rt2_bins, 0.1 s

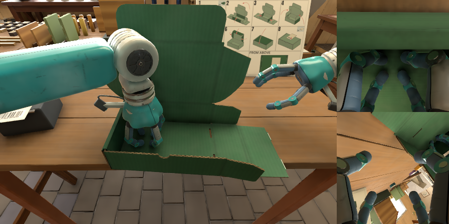R 504 -249 88, 10 76 -64, 8 64 77, 80, tips 0 -47 123, 47 0 123, 0 47 123, -47 0 123. L 422 52 12, 1 -3 -100, 75 66 -1, 29, tips 0 24 120, 19 0 120, 0 -18 120, -19 0 120. Base. Head 0 42. Camera 159 0 335, 74 0 -67, 0 -100 0

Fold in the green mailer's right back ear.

0 128 128 128 128 128 128 93 128 128 128 128 128 128 128 128 128 128 128 128 128 128 128 128 128 128 162 128 129 128 129 128 128 128 128 128 128 128 128 128 128 128 128 128
